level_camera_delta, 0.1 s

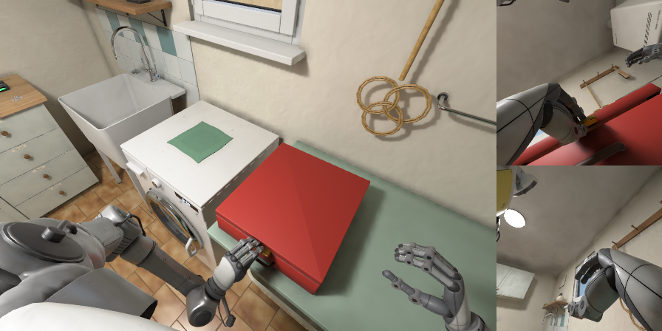R 311 493 180, -80 8 59, 12 -95 29, 45, tips 14 20 134, 24 81 135, 6 82 135, -12 82 131. L 29 663 294, 74 7 66, -4 100 -6, 4, tips 17 -41 133, 24 -61 135, 7 -61 135, -11 -62 131. Base. Head 26 46. Camera 762, 0 72 70, 100 0 0

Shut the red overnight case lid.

R500500500500500500501t500500500i500500500m500500500r500500500 L500504500500500500496t500486495i500508497m499504498r500500500 B500500500
